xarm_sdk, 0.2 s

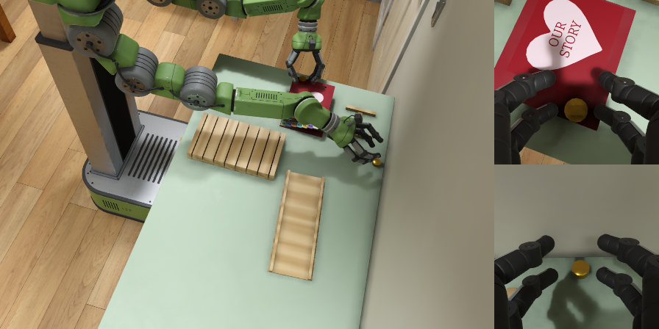R 854 -104 63, 91 -1 -42, -1 -100 0, 40, tips 19 -28 147, 18 28 147, -18 28 147, -18 -28 147. L 596 96 76, 17 -53 -83, -95 -31 0, 40, tips 18 28 147, 18 -28 147, -18 -27 146, -18 27 146. Base. Camera 627 -961 1219, -9 51 -85, 96 26 6
right.set_servo_cartesian([853.8, -103.6, 62.7, 179.4, -65.0, -0.2])
right.set_gripper_position(268)
right.move_thumb(18.6, -28.0, 147.0)
right.move_index(18.4, 27.8, 146.9)
right.move_middle(-18.4, 27.8, 146.7)
right.move_ring(-18.4, -27.6, 146.9)
left.set_servo_cartesian([596.3, 96.3, 76.3, 179.8, -33.8, -72.0])
left.set_gripper_position(268)
left.move_thumb(18.5, 27.9, 146.7)
left.move_index(18.4, -27.8, 146.6)
left.move_middle(-18.4, -26.6, 146.1)
left.move_ring(-18.4, 26.6, 146.0)
base.move(0.0, 0.0, 0.0)

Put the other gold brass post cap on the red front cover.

right.set_servo_cartesian([854.0, -103.7, 62.6, 179.4, -65.0, -0.2])
right.move_middle(-18.4, 27.9, 146.7)
right.move_ring(-18.4, -27.7, 146.8)
left.set_servo_cartesian([596.3, 96.3, 76.2, 179.8, -33.8, -72.0])
left.set_gripper_position(267)
left.move_thumb(18.5, 28.1, 146.7)
left.move_index(18.4, -27.5, 146.8)
left.move_middle(-18.4, -26.9, 146.0)
left.move_ring(-18.4, 27.6, 147.0)
base.move(-0.1, 0.0, 0.0)
